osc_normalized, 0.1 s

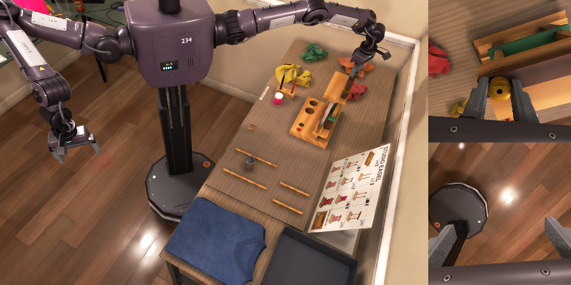R 321 -399 1159, 0 0 -100, 0 -100 0, 110. L 154 840 1123, 0 0 -100, 34 -94 0, 27. Base. Camera 999 -154 2000, -57 21 -80, 30 95 3

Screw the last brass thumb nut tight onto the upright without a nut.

[0.000, 0.000, 0.000, 0.000, 0.000, 0.000, -1.00, -0.005, 0.003, 0.005, -0.002, -0.001, -0.321, 1.00, 0.000, 0.000, 0.000]
